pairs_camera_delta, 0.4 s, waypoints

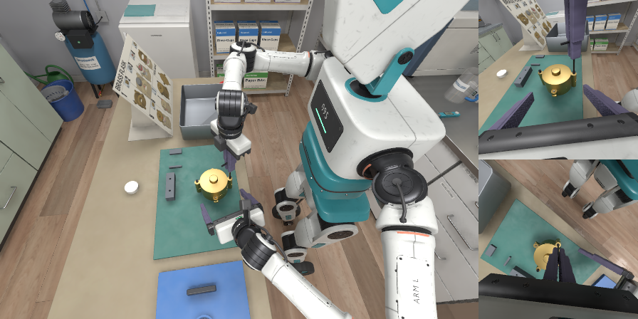R -31 23 719, -4 60 80, 62 64 -45, 5. L -51 134 709, -36 -26 89, 91 -30 28, 128. Base. Camera 1615, 4 -60 -80

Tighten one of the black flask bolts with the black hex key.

R: position x=+0 y=+2 z=+3 rotation rx=+1.3 ry=-12.9 rz=-16.8 grip=-5 | base forward=+0 left=+0 turn_left=+0.0
